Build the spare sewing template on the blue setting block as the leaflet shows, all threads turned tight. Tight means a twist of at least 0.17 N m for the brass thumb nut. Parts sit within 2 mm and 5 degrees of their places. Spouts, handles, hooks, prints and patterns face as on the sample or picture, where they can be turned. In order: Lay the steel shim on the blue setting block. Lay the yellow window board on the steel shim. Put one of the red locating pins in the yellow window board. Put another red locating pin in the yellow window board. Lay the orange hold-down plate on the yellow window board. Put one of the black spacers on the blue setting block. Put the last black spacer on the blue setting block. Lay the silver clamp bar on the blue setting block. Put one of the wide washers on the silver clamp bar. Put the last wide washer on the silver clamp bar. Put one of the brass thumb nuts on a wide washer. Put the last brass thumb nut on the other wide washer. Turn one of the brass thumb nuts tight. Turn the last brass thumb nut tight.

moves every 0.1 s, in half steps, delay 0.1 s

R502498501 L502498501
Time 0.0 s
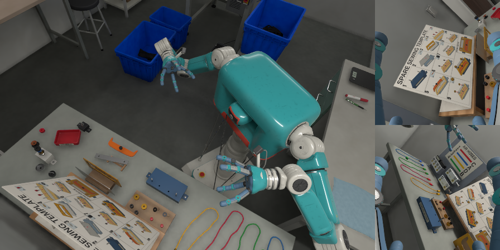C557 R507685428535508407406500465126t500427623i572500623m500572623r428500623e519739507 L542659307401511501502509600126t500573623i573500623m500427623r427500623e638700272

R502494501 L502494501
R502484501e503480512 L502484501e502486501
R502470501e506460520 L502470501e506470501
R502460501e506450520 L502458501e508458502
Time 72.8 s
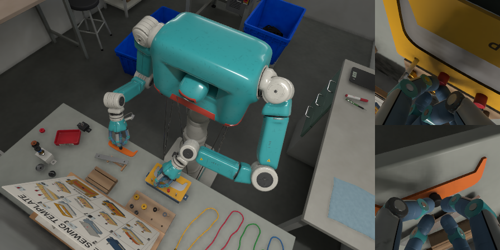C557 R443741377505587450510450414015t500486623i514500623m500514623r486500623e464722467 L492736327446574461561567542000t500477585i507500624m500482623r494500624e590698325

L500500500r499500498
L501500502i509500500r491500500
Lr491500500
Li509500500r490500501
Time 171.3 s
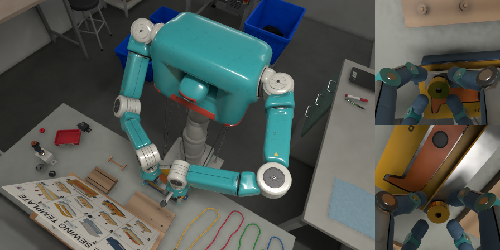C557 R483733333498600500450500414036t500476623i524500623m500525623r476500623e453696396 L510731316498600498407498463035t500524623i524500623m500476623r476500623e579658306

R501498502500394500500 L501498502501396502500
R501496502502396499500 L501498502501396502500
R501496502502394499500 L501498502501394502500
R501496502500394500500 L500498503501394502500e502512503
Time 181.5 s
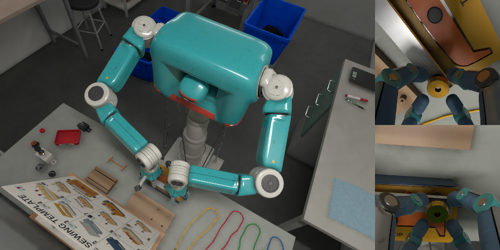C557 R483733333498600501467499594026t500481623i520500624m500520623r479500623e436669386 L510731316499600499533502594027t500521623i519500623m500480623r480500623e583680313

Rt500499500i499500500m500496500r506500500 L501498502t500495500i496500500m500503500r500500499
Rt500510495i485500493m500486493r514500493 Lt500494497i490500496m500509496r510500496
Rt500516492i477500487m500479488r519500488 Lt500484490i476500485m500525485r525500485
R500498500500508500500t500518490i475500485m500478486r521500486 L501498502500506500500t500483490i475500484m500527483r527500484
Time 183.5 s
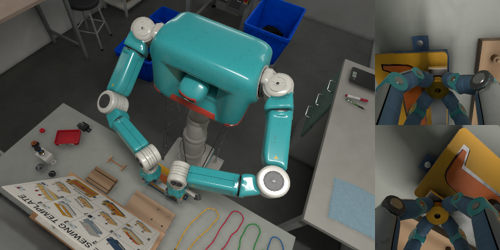C557 R483734333499600501566501425017t500484622i516500622m500515622r485500622e445687393 L510732317499600499505499400017t500516622i515500622m500485622r485500622e580663307

R500494503500606500500 L502496499497606500500
R500494503500606500500 L500496500499606498500
R500496503501606502500 L500494500499606498500
R500496503501606502500 L500494500498606501500
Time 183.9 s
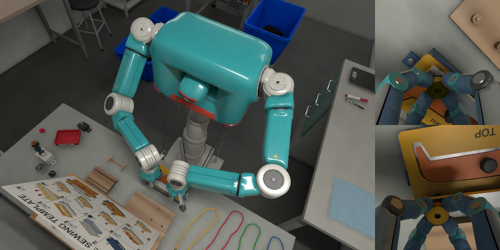C557 R483734333499600501493501400017t500484622i516500622m500515622r485500622e450693395 L510732316500600499433499425017t500516622i515500622m500485622r485500622e579660306

R500494503498606501500e524520510 L500496500498606501500
R500496503498598501500 L500494500497598500500
R500496503500562500500 L500494500499564498500
R500494503501522502500 L501494502500524500500
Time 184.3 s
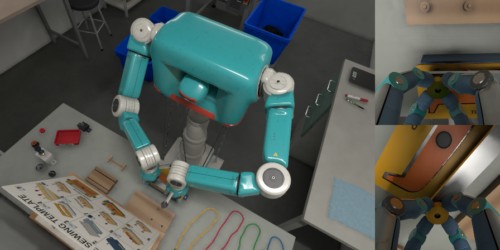C557 R483734333499600501429500430017t500484622i516500622m500515622r485500622e455697397 L510732316499600499401499489017t500516622i515500622m500485622r485500622e578657306

hold
hold
R501496502500500500500
hold
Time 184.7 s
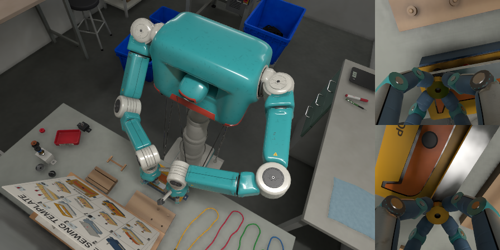C557 R483734333499600501425500434017t500484622i516500622m500515622r485500622e455697397 L510732316499600499400499493017t500516622i515500622m500485622r485500622e579657306

Li464499469m499537468r537499469
hold
Rt500517491i476499485m500477486r522499487 Lt500484490i475499484m499525483r525499484
Rt500503498i495500498m500495498r504500498 Lt500497499i495500498m500505498r505500498
Rt500499500i501500500m500501500r499500500 Lt500501500i501500500m500499500r499500500
Rt500498500i502500500m500502500r498500500 Lt500502500i502500500m500498500r498500500
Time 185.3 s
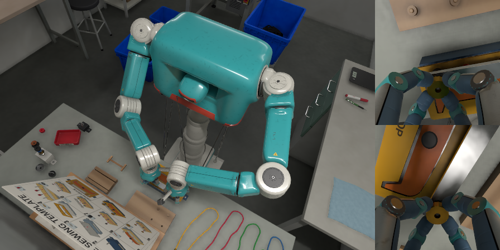C557 R483734333499600501425500433020t500483622i517500623m500516622r484500622e455697397 L510732316499600499400499493020t500517622i516500623m500484623r483500623e579657306

Rt500497500i503500500m500503500r497500500 Lt500503499i503500499m500497499r497500499
Rt500495500i505500500m500506500r495500500 Lt500505500i505500500m500494500r495500500
Rt500495500i506500500m500507500r494500500 Lt500505500i506500500m500493500r494500500
L501498502t500503501i505500501
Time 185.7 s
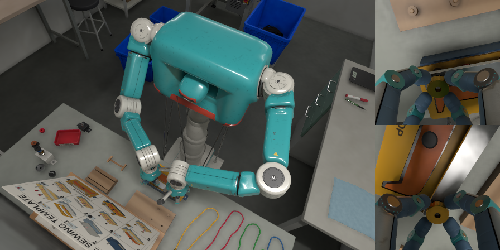C557 R483734333499600501426500433029t500478623i521500623m500520622r480500622e455697397 L510731316499600499400499493028t500522622i520500622m500480622r479500622e579657306

Lt500502501
hold
R501498502500484500500m500501501r499500501 L501498502500484500500
R500496503500442500500 L501498502500444500500
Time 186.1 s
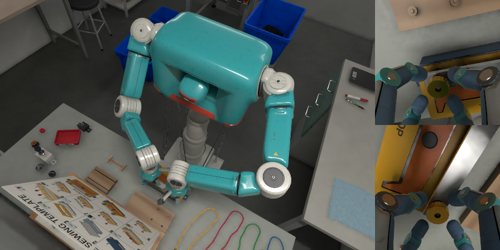C557 R483734333499600501426500432035t500476623i525500623m500525623r476500622e455696396 L510732316499600499400499492035t500524623i524500623m500476623r476500623e579657306

R498496501500410500500 L500498503501410502500
R500496503499396498500 L500498503501396502500
R501496502499394498500 L501496502500394500500
R501496502500394500500 L501496502500394500500
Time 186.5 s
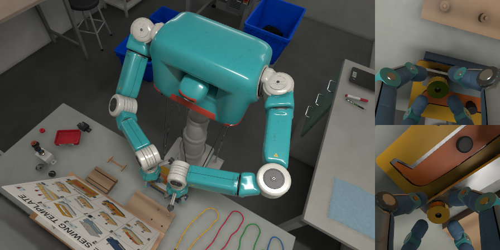C557 R483734333499600501483500401036t500476623i525500623m500525623r475500623e449692395 L510732316499600499426499433036t500525623i524500623m500475623r476500623e580661307

R501496502500394500500t500499501 L500498500500394500500
R501498502500394500500 L501498502501394502500e502512503
R501498502502394499500 L501498502501394502500
R501496502502396499500 L501496502500394500500
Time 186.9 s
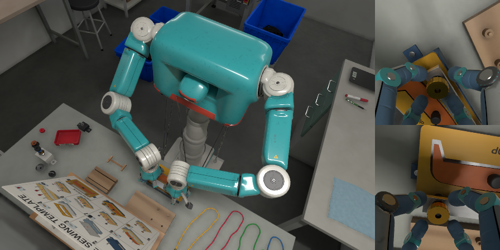C557 R483734333498600500558501418037t500475623i525500623m500525623r475500623e444686392 L510732316499600499494499400036t500525623i524500623m500475623r476500623e581664307

R501496502500394500500 L501498502500394500500
R501498502500394500500 L501496502500394500500
R501498502500394500500 L500496503501394502500
R501496502502396499500 L500498503501394502500
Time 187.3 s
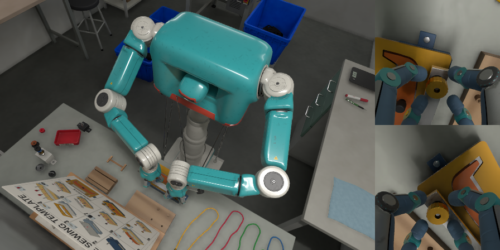C557 R483734333498600501598502483037t500475624i525500623m500525623r475500623e440681390 L510732316499600499567500426036t500525623i524500623m500475623r476500623e582668309

R501496502502394499500 L501498502500394500500
R501496502499394498500 L500498500500394500500
R501498502499396498500 L500498500501394502500e502518506
R501498502500394500500 L501496502501394502500
